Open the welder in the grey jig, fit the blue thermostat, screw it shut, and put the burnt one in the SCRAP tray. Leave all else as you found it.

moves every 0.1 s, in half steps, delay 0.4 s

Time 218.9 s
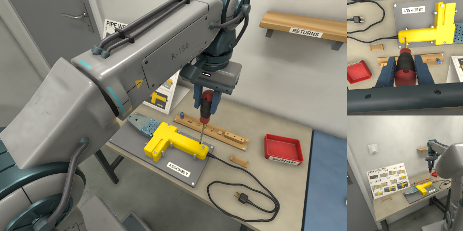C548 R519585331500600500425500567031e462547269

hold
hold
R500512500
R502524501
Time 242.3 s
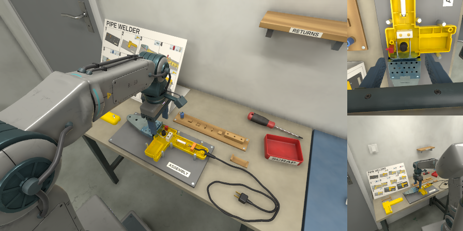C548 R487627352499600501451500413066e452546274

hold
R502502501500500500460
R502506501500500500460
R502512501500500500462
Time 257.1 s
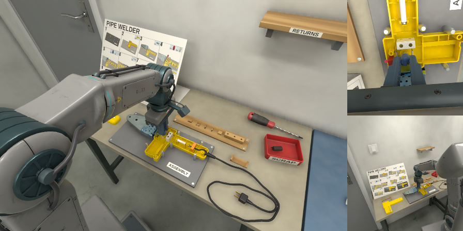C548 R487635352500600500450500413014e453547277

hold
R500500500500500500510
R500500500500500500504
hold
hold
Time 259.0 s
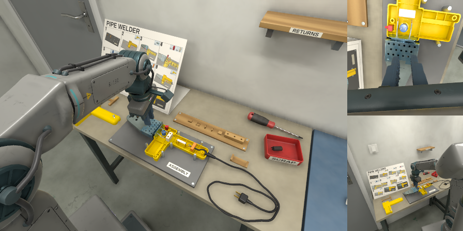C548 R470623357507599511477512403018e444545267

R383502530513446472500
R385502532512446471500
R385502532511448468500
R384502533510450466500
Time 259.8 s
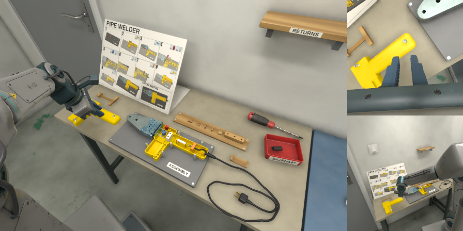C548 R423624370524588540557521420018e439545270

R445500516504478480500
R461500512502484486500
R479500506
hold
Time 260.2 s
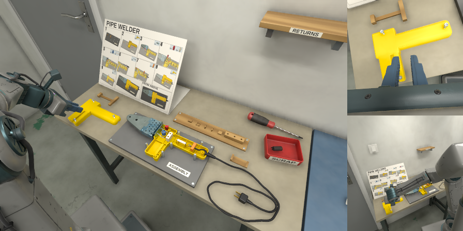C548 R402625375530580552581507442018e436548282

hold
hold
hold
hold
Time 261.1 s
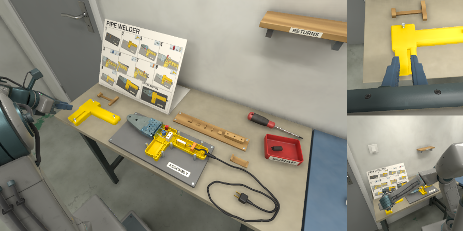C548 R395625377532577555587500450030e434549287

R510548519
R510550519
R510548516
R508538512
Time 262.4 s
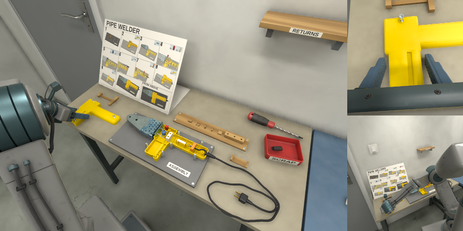C548 R399642384532577555587500450066e434553297

R500500500500500500493
hold
hold
hold
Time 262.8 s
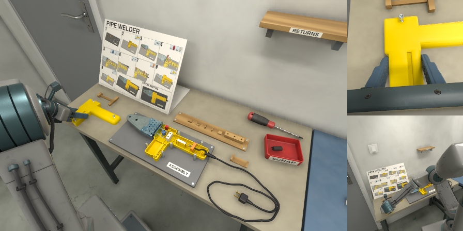C548 R399642384532577555587500450054e434553297

R501474498
R501446498
R503418497
R505412494
R519418474
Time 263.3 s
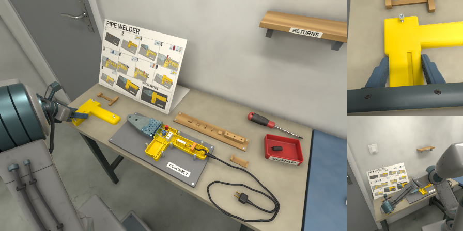C548 R399641384532577555587500450053e434553296

R537432453
R553446430
R565456416
R573460407
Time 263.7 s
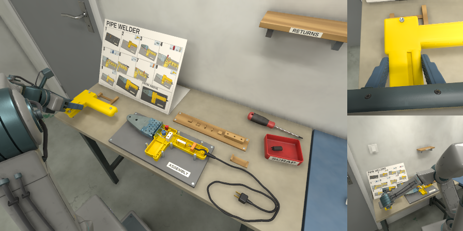C548 R400624382532577555587500450053e436549287

R577462405
R584466411
R592474418
R603486430
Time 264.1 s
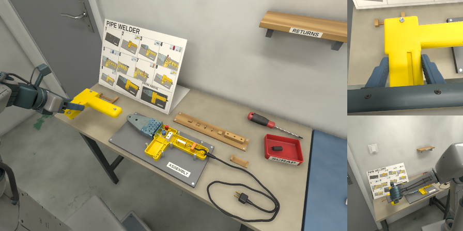C548 R413614366531577556587501450053e437544260

R612498440500500497500e525522414
R620512457e537518440
R621522471
R623532483
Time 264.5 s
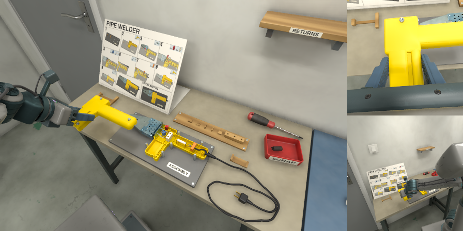C548 R431609348531577556587501450053e436548232

R623536490
R619536495
R610534496
R591538497
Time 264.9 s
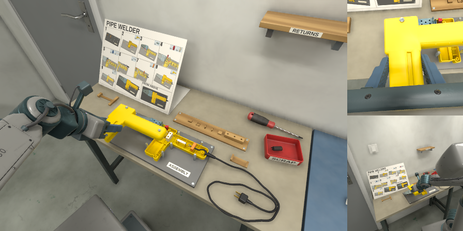C548 R456613341531577556587500451053e442551223

R568542497
R540540499
R516536500
R504522501
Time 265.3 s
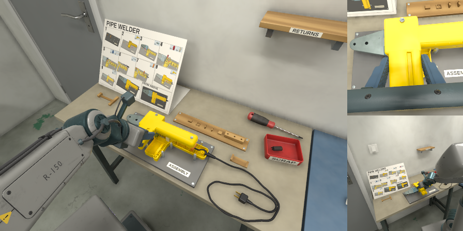C548 R476620340532577556587500450053e444550224

R500508500
hold
hold
hold
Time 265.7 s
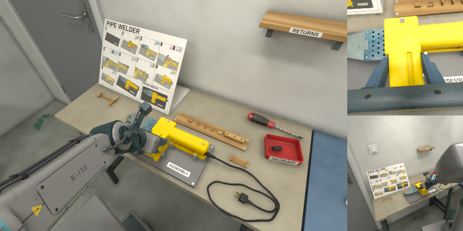C548 R483628340532576556587500450053e444548229

R500500503499500502500
R503500505500502503500
R503502505
hold
hold
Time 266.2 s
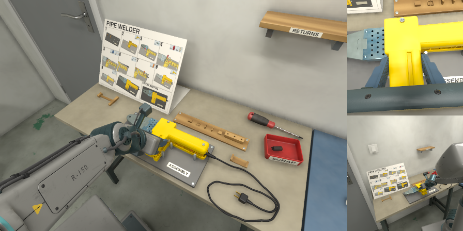C548 R483628340532576556587500450053e444548229

hold
R501500498
R503502497500498500500
R501504498
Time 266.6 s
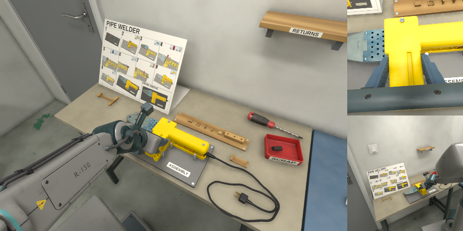C548 R483628341532577556586501449053e444548230

R498506499
R498506499
R501506498
hold
hold
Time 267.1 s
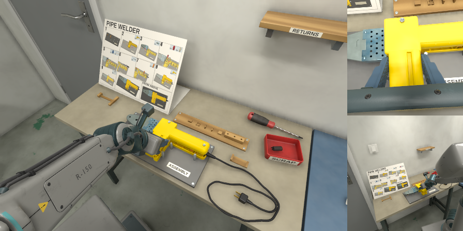C548 R484629341531577556587501450053e445548230

hold
R499502502
R499506502498502499500
R499508502
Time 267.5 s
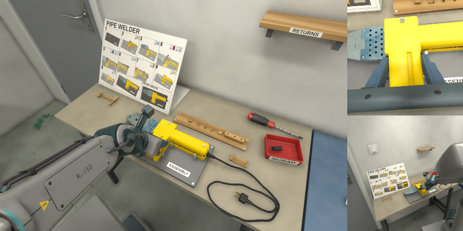C548 R484630340531577556587501450053e444548231

R500508500
R500508500
R500510500
hold
hold
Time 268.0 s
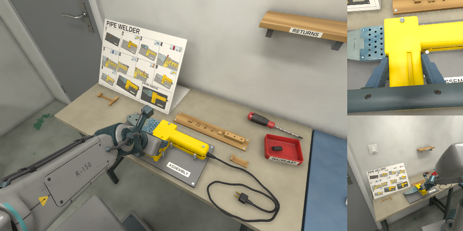C548 R483631341532577555586500449053e444547232

hold
R500502500
R501504498
R501506498
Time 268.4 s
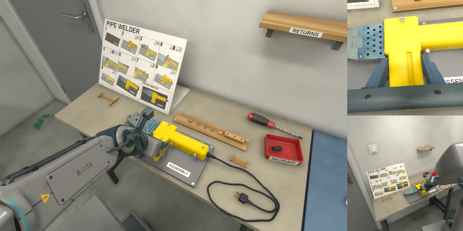C548 R483633341532577555586500449053e443547233

R500506500
hold
hold
hold
R501500498500500500512
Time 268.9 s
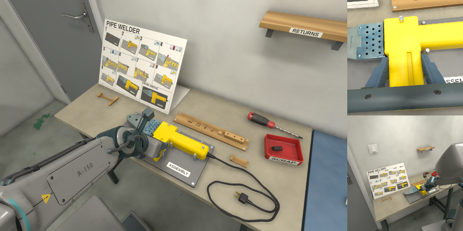C548 R484634341532577555586500449053e443547234

hold
R500500500
hold
hold
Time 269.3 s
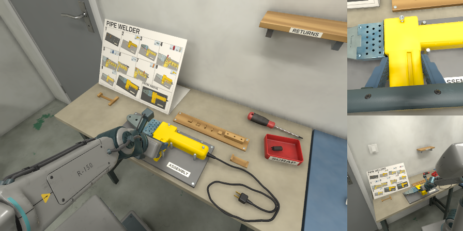C548 R483634341532577555586500449066e443547234

hold
R498476496
R497452495
R496432492
R495432493
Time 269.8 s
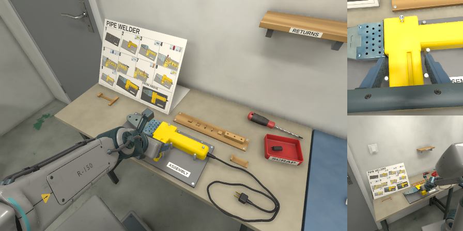C548 R483634341532577555586500449065e443547234

R497442495
R498458496
R498478499
hold
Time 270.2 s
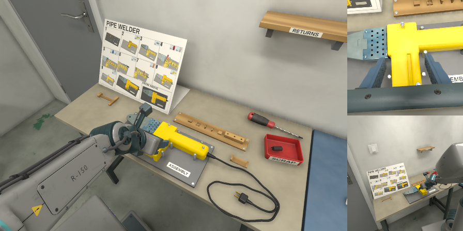C548 R483624339532577555586500449065e445550225

R500500500
hold
hold
hold
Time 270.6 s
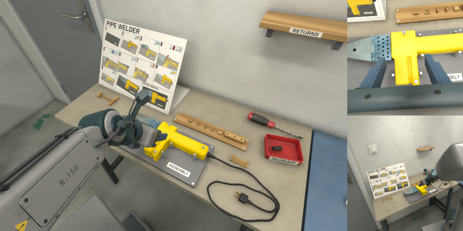C548 R482617339532577555586500449065e446551222

hold
R505496504498502499500
R511492509498506499500
R516486516497510497500
R523482522497514495500
R531476528497518495500
R539474535495522493500
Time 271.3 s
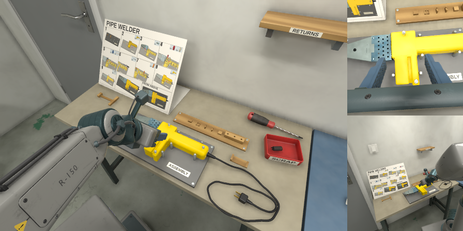C548 R483616339533577555586500449065e446550224

R542470540496524492500
R547470550496528492500
R552470554499532492500
R559474560499534492500
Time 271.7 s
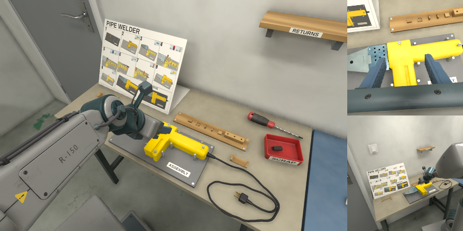C548 R487613343540577550581497441065e444548230

R562476563501536490500
R568482565502538491500
R573490566504540493500
R580496564505540494500e540518611
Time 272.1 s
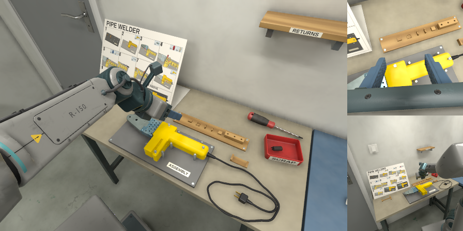C548 R497607352552576539567491427065e443545247

R584504562508542494500e555526606
R594512555512546495500e569534602
R598522551514546496500e573540597
R596526538515544497500e574546583
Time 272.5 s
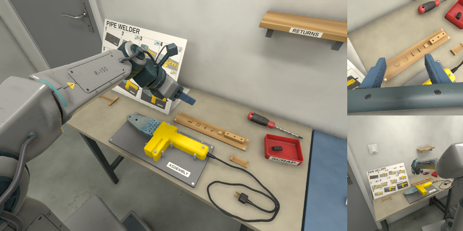C548 R512603367566572521542488410065e447546275

R600530526517544496500e576550571
R601536516518544497500e579554561
R598538504517542498500e578556550
R594540493517542498500e574556539
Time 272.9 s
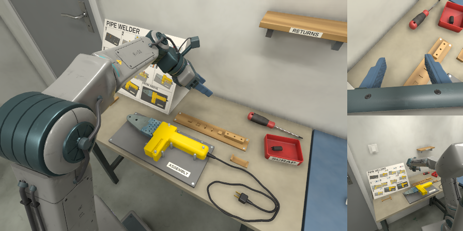C548 R528605377572569507515494401065e458551290

R590540486517540498500e570556532
R581538481514536499500e565552523
R572536476513534500500e557548516
R562532476511530499500e548542511
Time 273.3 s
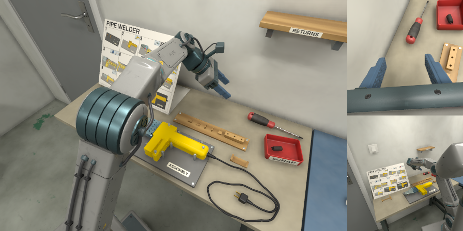C548 R549612380573568492484505401065e475562303

R552528475510524498500e539534506
R538522480507518498500e529526503
R526514485506512499500e520518501
R512508492503506500500e512508502
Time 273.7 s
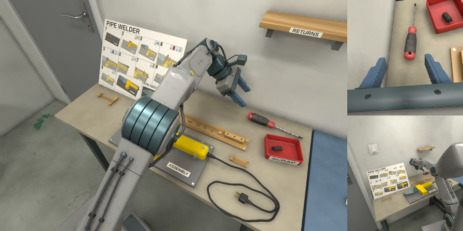C548 R565620377569570480459515410065e488573309

hold
hold
R499500502500500500500
hold
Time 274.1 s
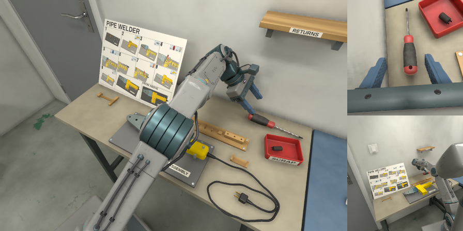C548 R574625372566570474446521418065e495580309

R503508500499500502482
R511528496495500503500
R519550493493498505500
R525564492493498505500
R523562491493498505500
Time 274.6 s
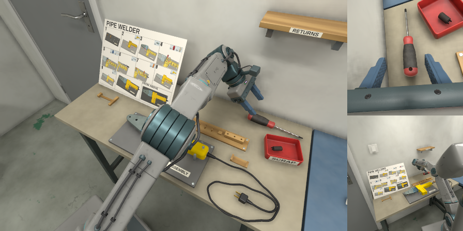C548 R574625372566570474446521419063e495580310

R518552494
R512534495
hold
R501504498
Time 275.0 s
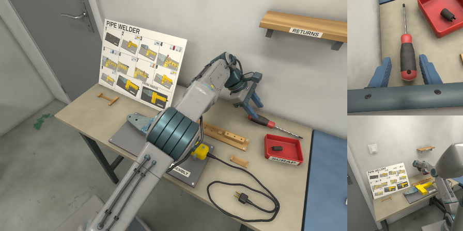C548 R578635371564571471446516417047e499585311

hold
R500500500
R500500500500500500460
R500500500500500500460
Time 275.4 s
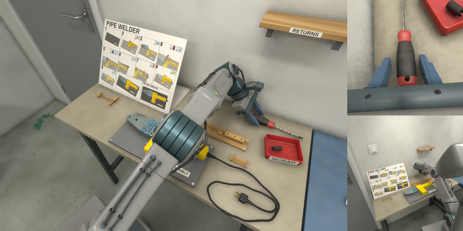C548 R581641370564571471446514417047e500587312

R500500500500500500469
hold
hold
hold
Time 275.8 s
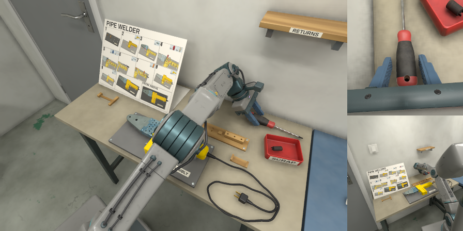C548 R580641370564571471446514417031e500586312

R500474500
R498450496
R490438481
R478446464
R465456442501502498500
R451462431506506499500e469422428
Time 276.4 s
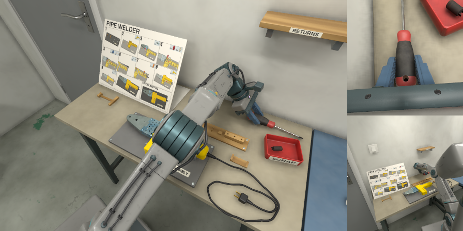C548 R581640370563571471446514417031e500586312

R435454428522518505500
R426438436538534511500
R417422449551548514500
R417416465557558516500
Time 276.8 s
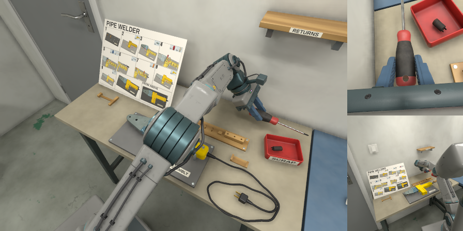C548 R577629363564571471446515417031e496576305

R420414477557564519500
R425416493553568524500
R438420518551570527500
R450422541547570528500
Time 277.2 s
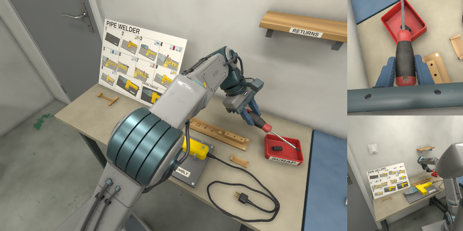C548 R560616349552583478426531441031e483558285

R465430564540568530500
R474440578534566531500
R480470580527560530500
R482502571521550525500
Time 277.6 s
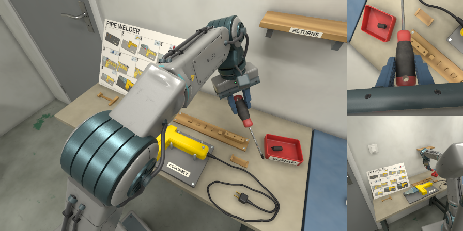C548 R546599350531595493405530494031e479555283

R490544546513532516500
R496576523506516508500
R499586504
R499582502e502490473
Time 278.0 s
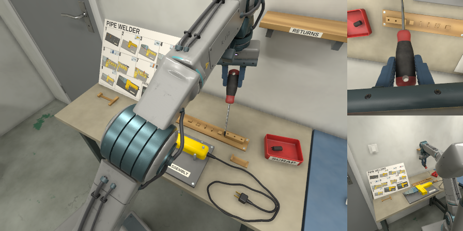C548 R540589364510599506409507541031e488565296

R498564499
R501544498
R500522500
R500508500
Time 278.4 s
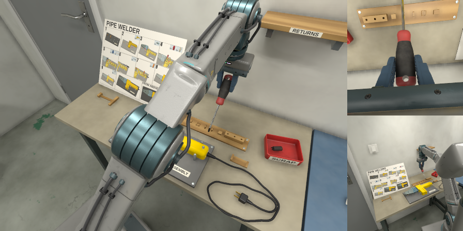C548 R540604369505599509414500551031e488563292

hold
hold
R492500485500500500508
R483500473
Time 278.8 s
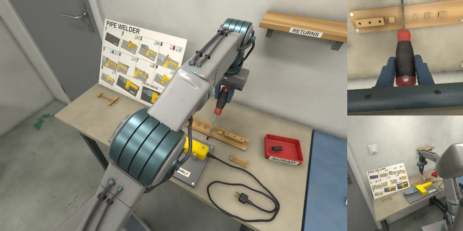C548 R540612369506599509414500551031e488563290

R476486460499500502500
R475474458495500503500
R475470455492500504500
R473474454492500504500
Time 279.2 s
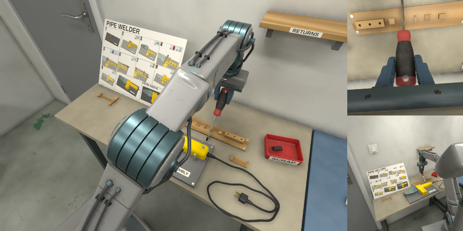C548 R539613367506599509414500551032e488562289

R473480454493500505500
R473484454493500505500
R475488458493500505500
R476490460495500503500
